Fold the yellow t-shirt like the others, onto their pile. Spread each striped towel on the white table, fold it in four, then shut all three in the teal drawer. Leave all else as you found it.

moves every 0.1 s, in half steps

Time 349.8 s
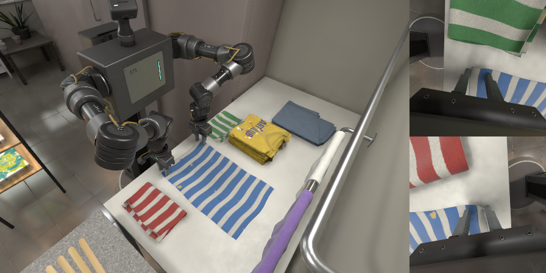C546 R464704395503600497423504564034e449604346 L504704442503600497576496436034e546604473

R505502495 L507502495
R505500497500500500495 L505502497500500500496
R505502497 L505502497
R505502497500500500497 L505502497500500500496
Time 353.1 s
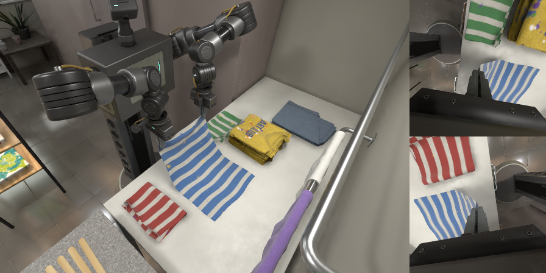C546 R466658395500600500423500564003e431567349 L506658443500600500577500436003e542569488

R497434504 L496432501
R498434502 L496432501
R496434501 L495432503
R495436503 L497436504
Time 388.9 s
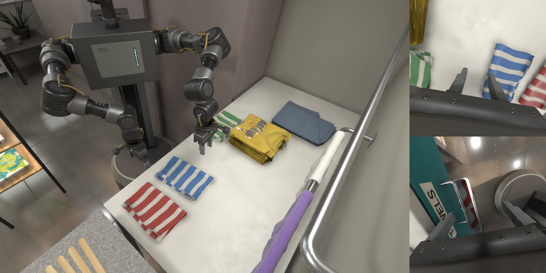C546 R430717416500600500424500565110e378615409 L510677407505600497444500417046e516587467

R501562494e513542506
R500560498e507540507
R500560498
R500550498
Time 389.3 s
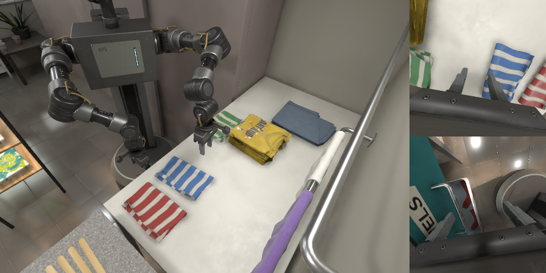C546 R430729415500600500424500565110e380623411 L510677407505600497444500417046e516587467

R500538500
R500520500
hold
hold
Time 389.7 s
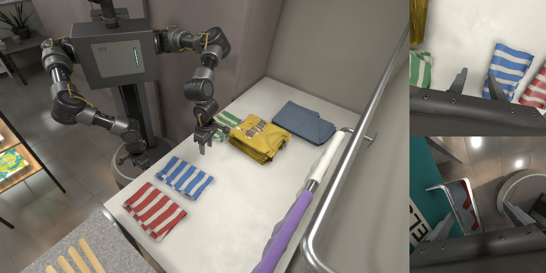C546 R430733415500600500424500565110e381627411 L510677407505600497444500417046e516587467

hold
hold
R498506502
R497514504
R495514505
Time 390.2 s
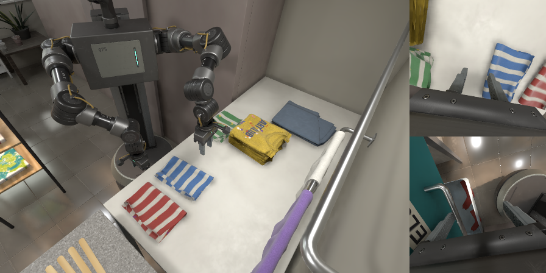C546 R430734415500600500424500565110e381628411 L510677407505600497444500417046e516587467

R493510507
R489504508
R484502514
R479500519
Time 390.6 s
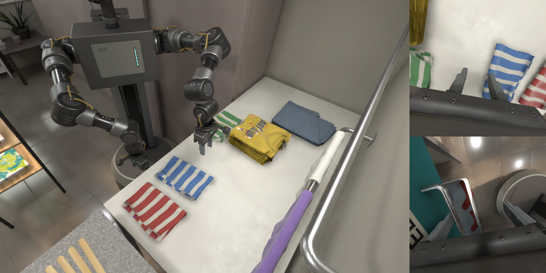C546 R428735417500600500424500565110e379629411 L510677407505600497444500417046e516587467

R474500522
R465500529
R458500536
R451498543
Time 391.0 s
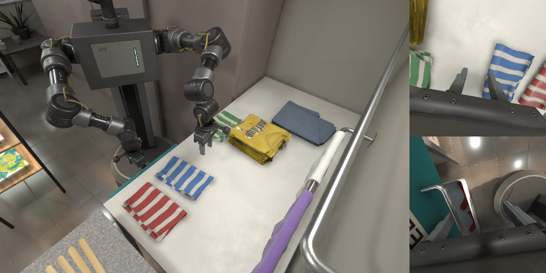C546 R422736422500600499424501565110e375629409 L510677407505600497444500417046e516587467

R449498545e472498488
R451500543e477500491
R451500541e475500490
R451500543e475506492
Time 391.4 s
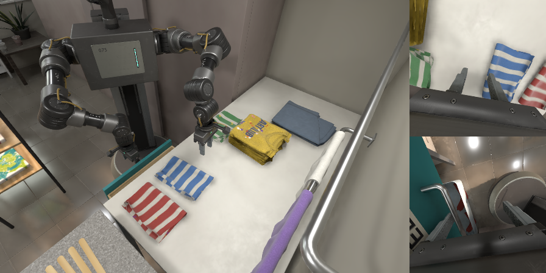C546 R413735430500600499424501565110e370629407 L510677407505600497444500417046e516587467

R451500543e475506492
R451500543e481506495
R451500543
R451500543
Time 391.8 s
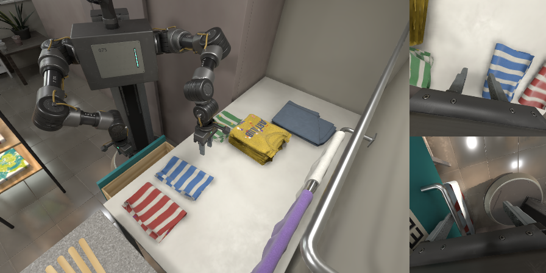C546 R404735437500600499424501565110e365630406 L510677407505600497444500417046e516587467

R451500543
R451500543
R453502542
R460502537
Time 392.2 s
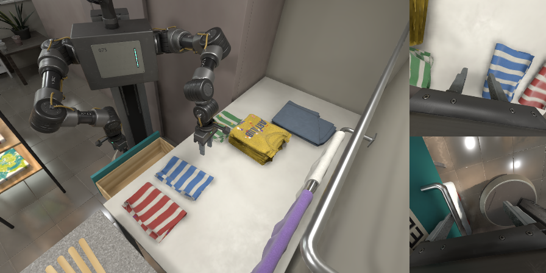C546 R395735445500600499424501565110e362633405 L510677407505600497444500417046e516587467

R470500526
R482500515
hold
hold
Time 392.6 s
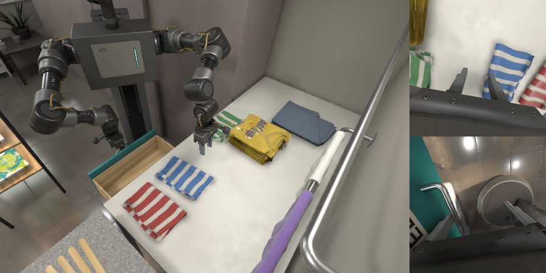C546 R391735449500600500424500565110e361634405 L510677407505600497444500417046e516587467

hold
R493500507
R486500514
R474500524
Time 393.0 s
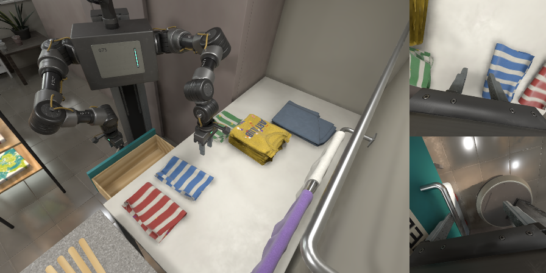C546 R389735450500600500424500565110e361635405 L510677407505600497444500417046e516587467

R467500529e481530503
R463500533
R463500533
R470502528
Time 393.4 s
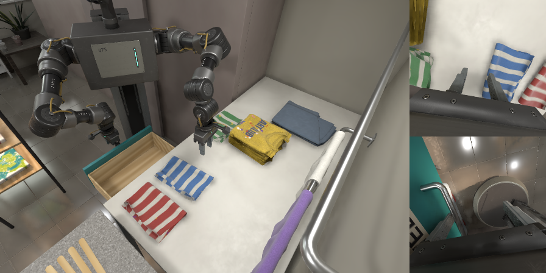C546 R382735456500600500424501565110e358639406 L510677407505600497444500417046e516587467

R477502521
hold
R493500505
hold
R498500502
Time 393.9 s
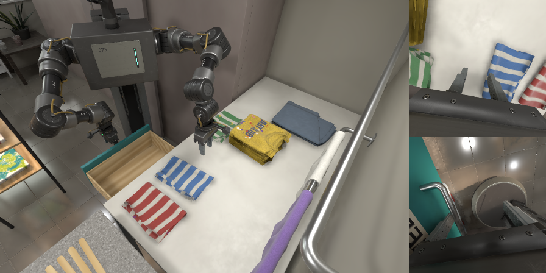C546 R380735458500600500424500565110e358641406 L510677407505600497444500417046e516587467

hold
R500492500502500502500
R500478500503500505500
R502456498505500507494
R502434498509500509500
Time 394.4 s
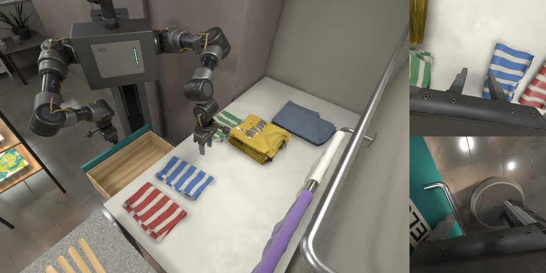C546 R380731458498600502424497565110e360637405 L510677407505600497444500417046e516587467

R505422497512500512479
R505416497514500514500
R511418492512494514484
R520420487511486510500
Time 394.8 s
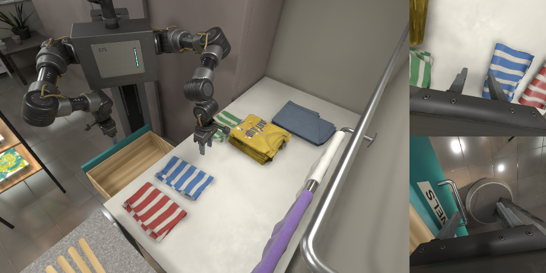C546 R381716457489599509424486563075e361621403 L510677407505600497444500417046e516587467

R531428480509478505489e510414503
R538438477508474503500e508428503
R542450474504472499500e515440510
R544458476499470496500e517456509
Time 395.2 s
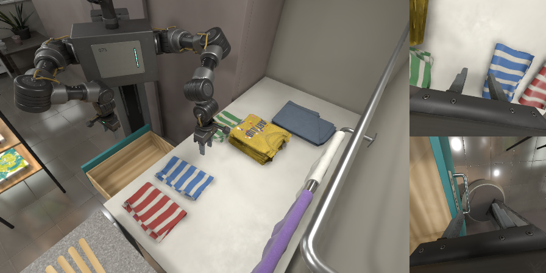C546 R388703453485598512415481549064e363606404 L510677407505600497444500417046e516587467

R544462476495468493496e519458509
R548466479495466491500e522462513
R550466477495466491500
R551468481495466491500
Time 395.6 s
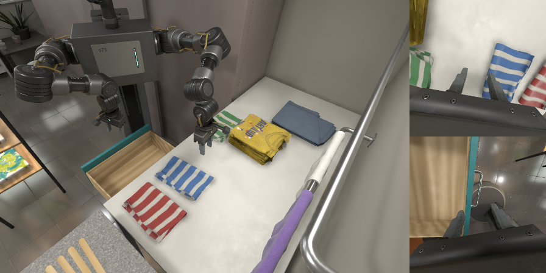C546 R397696448488599506405487529060e367598407 L510677407505600497444500417046e516587467

R553470482495466491496
R555474484495466491500
R559474485496466489500
R559478487496466489500
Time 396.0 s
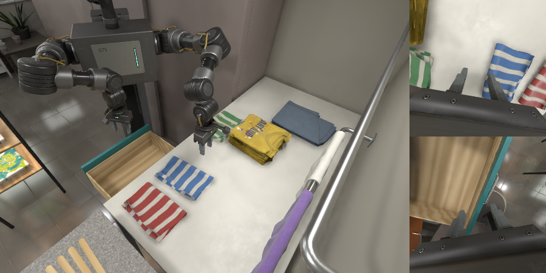C546 R408691445493600501400493507056e372593409 L510677407505600497444500417046e516587467

R560480489495466491497
R562484489495466491500
R564486491495468491500
R568490492496468489500
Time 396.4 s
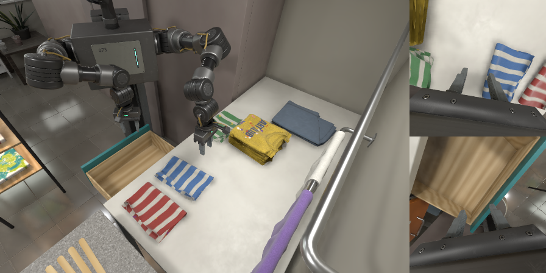C546 R420687443499600498401499484053e377590412 L510677407505600497444500417046e516587467

R562492493495470491497
R551496496495476493500
R533498497497484495500
hold
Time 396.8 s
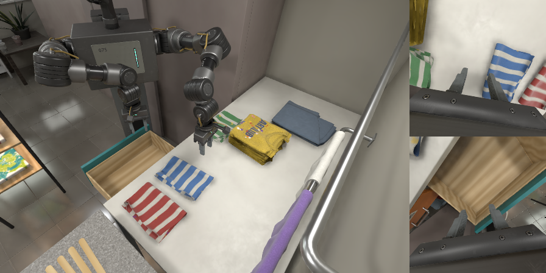C546 R430686442504600495405503467050e382590415 L510677407505600497444500417046e516587467

R504498499500498498500
hold
hold
B501500500
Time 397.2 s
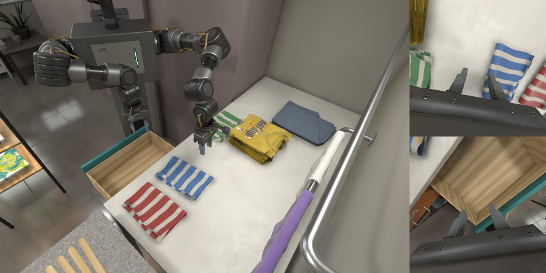C546 R431686442505600495406503467050e382590415 L510677407505600497444500417046e516587467

B509500499
B523500498
B538500498
B549500498
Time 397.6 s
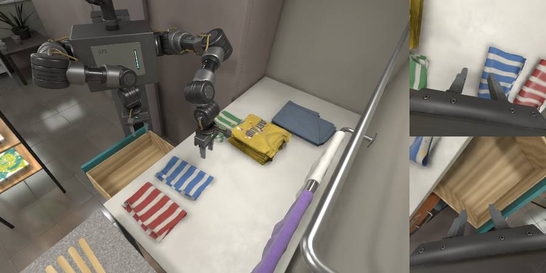C546 R433685434505600495406503467050e384590407 L512676399505600496444500417046e518587458

B554500498
B553500497
B546500497
R497498506 B534500497
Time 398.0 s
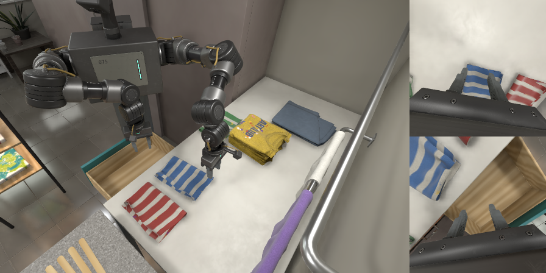C546 R440686412505600496405503468050e390590386 L518678376504600497443500418046e524587436

B517500499
hold
hold
hold
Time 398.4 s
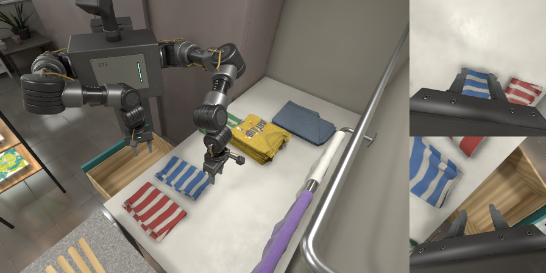C546 R441686409505600495405503468050e391590382 L520677372505600497443500418046e526587432

hold
hold
hold
hold
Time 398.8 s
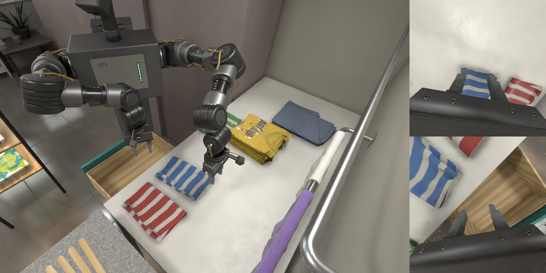C546 R441686408505600495405503468050e391590382 L519678372505600497443500418046e526587432

hold
hold
hold
R512502498500494500500 L497506504
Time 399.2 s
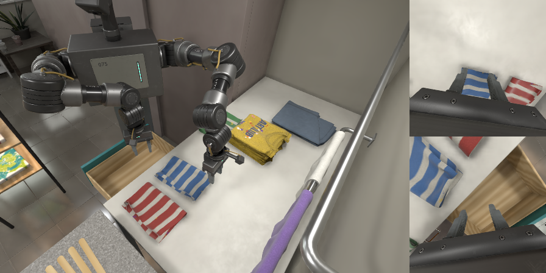C546 R441686408505600495405503468050e391590382 L519677372505600497443500418046e526587432

R524502500498486500500 L494510511
R542506502496478499500 L489516519502498502500
R554508502494472497500 L487520522
R561508499494468497500 L484524524502498502500
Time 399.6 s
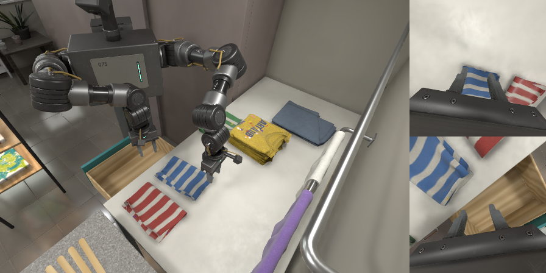C546 R448687409506600494410503456050e396591385 L517680375504600498444500417046e528588433

R561508497494466497500 L486524524502498502503
R561508499496466499500 L484524526
R561508499496466499500 L484524526502498502500
R561508499494468497500 L484524526
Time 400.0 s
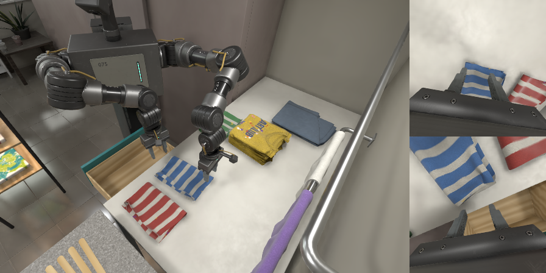C546 R460689408508599493423502437050e404593390 L514685380503600499444500417049e531591434

R561508499494468497500 L484524526501498504500
R561508501494468497500 L484524524
R561506501494468497500 L484522524
R551506499496472497500 L487518520502500502500
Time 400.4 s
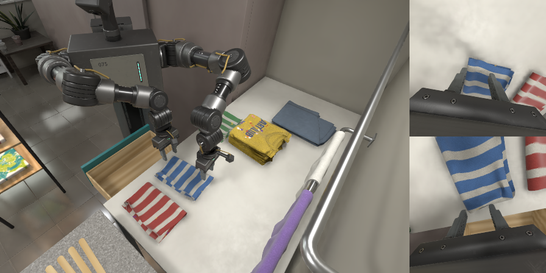C546 R471690408511599492438501422050e412594396 L511690384501600499445500416049e533594436

R538504500496480497500 L490514515
R518502499498490498500 L495508509
hold
R500500500
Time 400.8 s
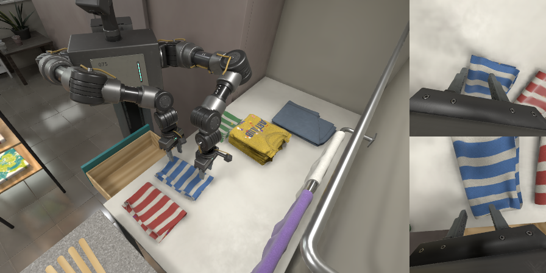C546 R477691408513599492445500416050e414595398 L510691387500600500445500416049e534595436

R500500500500500500500
hold
hold
R497504504 L496504501
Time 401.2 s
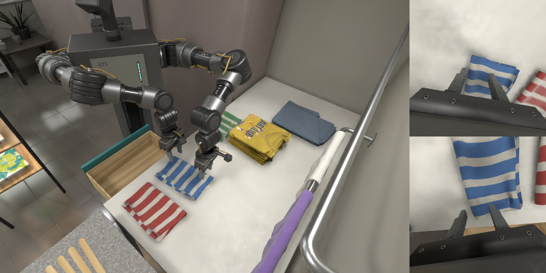C546 R477691408513599492445500416050e414595398 L510691387500600500445500416049e534595436

R495510505 L493510505
R493520507 L491520507
R493524507 L491524509
R495528505 L493528507
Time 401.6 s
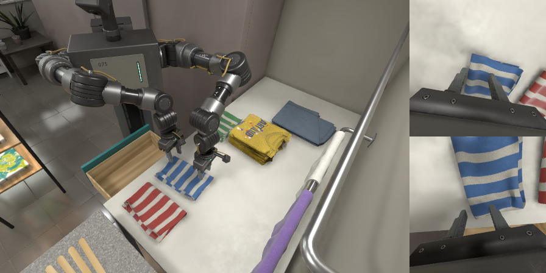C546 R476694409513599492446500416050e415597398 L509695388500600500445500416049e534597436

R498530502 L495530503
R498532500 L498532502
R498530500 L500530500
R500526502e503530496 L500524500
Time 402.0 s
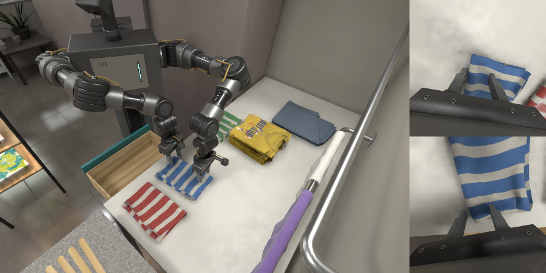C546 R475700410513599492445500416050e415601398 L508701388500600500445500416049e534601435

R500518500e499526494 L500518500
R500510500e499518496 L500510500
hold
hold
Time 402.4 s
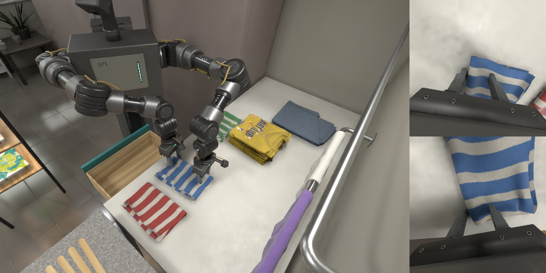C546 R475702410513599491445500416050e415605397 L508703388500600500445500416049e534603435

hold
R498502498500500500495 L498502498502498500497
R497502495500500500491 L496502497502498500492e491496493
L497502495
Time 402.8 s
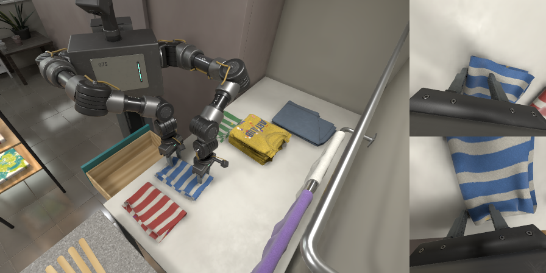C546 R475702409513599491446500416042e415605397 L508703388500600500446500416041e534602434

R497502495502500500494 L497504495500500500494
R497502495 L497504495
R497502495500500500495 L499502496500500500496
R497502495 L499504496
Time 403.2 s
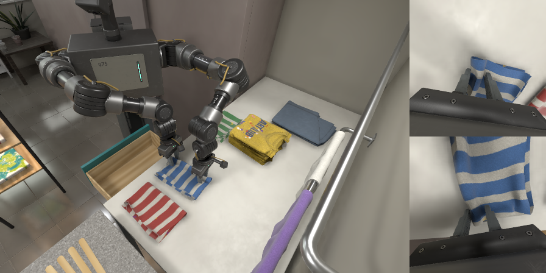C546 R474703408513599491445500416032e415605396 L507703387500600499446499416032e533602434

R497502495500500500495 L499504496502500500494
R497502493 L497504495
R497502495500500500495 L499504496500500498496
R497502495 L497504495
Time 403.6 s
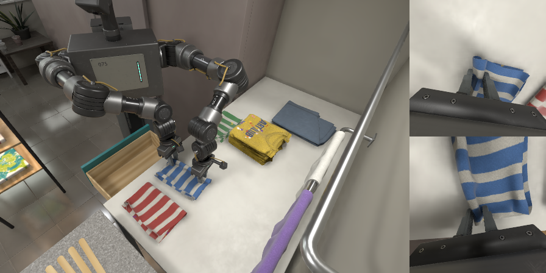C546 R474703407513599491445500416022e414605396 L507703386500600500446500416023e532602433

R497502495500500500495 L499504496500500500494
R495502493 L497504495
R495502493502500500495 L499504496502500500495
L497504493
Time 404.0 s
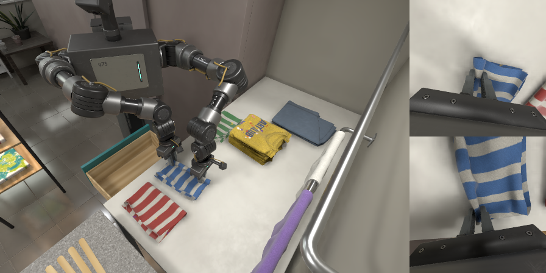C546 R473702407513599491445500416014e413605395 L506703385500600500446500416015e531602432

R497504495500500500493 L499504494500500500492
R495504493500500500493 L497504493500500500492
R493504491 L497504493500500500494
L497504493500500500494
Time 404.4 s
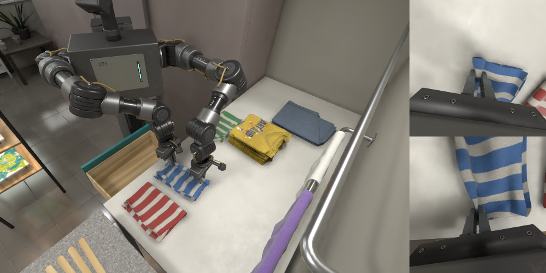C546 R473702406514599491445500416007e412604394 L505703384500600500446500416012e530603431

L499504496500500500494
hold
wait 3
R496498497 L500498498
R496492497 L500492498
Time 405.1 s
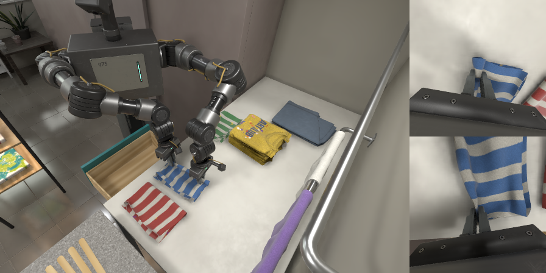C546 R472702405514599492445500416006e412604394 L505703384499600500446500416012e530602431

R496482497 L499482496
R498474498 L499474496
R498468498 L498468498
R496470497 L498468498
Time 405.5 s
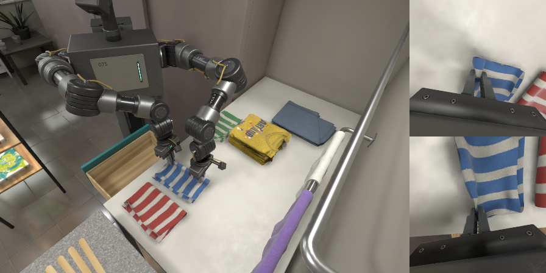C546 R472698404513599492445500416005e411601393 L505698383500600500446500416012e530600431

R496476497 L498474498
R498482498 L498482498
R500490498
R500496500 L500496500
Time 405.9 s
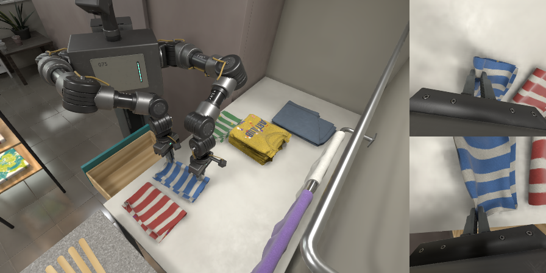C546 R472694404513599492445500416005e410598393 L505694383499600500446500416012e530597432

hold
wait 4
R498500502
hold
hold
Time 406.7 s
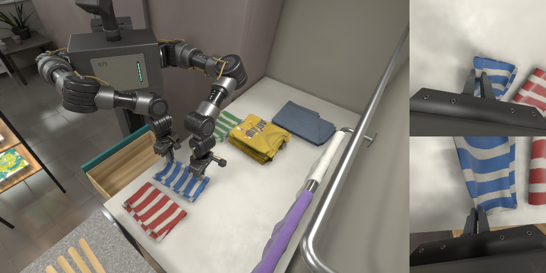C546 R471694404513599492445500416005e410598393 L505694383499600500446500416012e530597432

R500500500
hold
R498494500 L498492498
R495480495500498500500 L495480495
R489462490 L489460492500498498500
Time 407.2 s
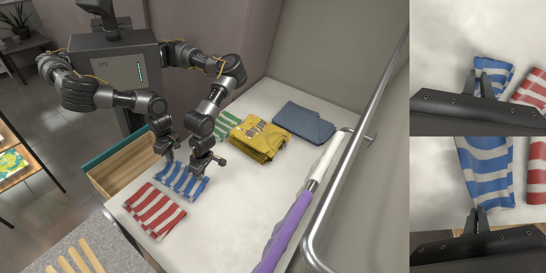C546 R471692403513599492446500416005e409597393 L504692382500600500446500416012e530596432

R482444487500498500500 L483444491
R475432488500496500500 L479432493500494500500
R472424488500490500500 L478426497500490500500e485450506
R470426487500486500500 L478426501500486500500
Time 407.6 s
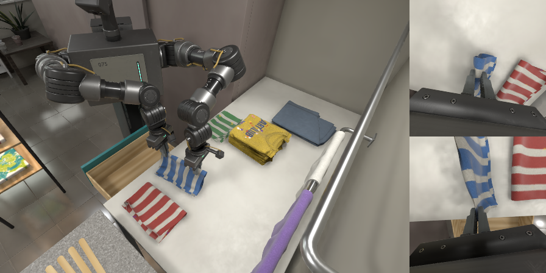C546 R466679401514599492450500413005e403588391 L500679381500600500450500413012e527589432

R465432489500484502500 L477432507500486500500
R461448490500482502500 L474448512502482500500
R459468490500478500500 L473468516502478500500
R459484490502472500500 L471482520500472500500
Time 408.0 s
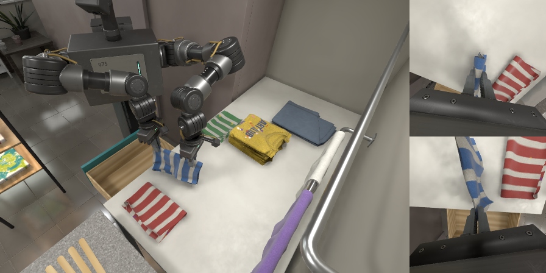C546 R459670399515599493462500408005e394580388 L495670383500600500462500408012e525582434

R457490488502468500500 L470490526500468500500e501488506
R457492488502466500500 L469492532500466500500e497480508
R455494489500466500495 L466494537500466500500e497480508
R455494489500466500500 L464494539500466500500e499488506
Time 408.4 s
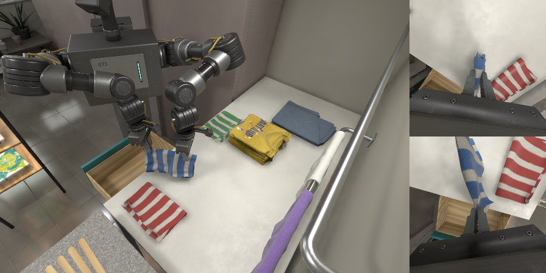C546 R451668396516599498484500401004e385578384 L489668389501600499484500401012e525579435

R455494489500466500500 L462494541502466502500e501494504
R455496489500466500500 L462496541502466502500
R455498489500466502500e453488489 L460498540502466500500
R455498489500466502500e457488492 L456500538500466500500
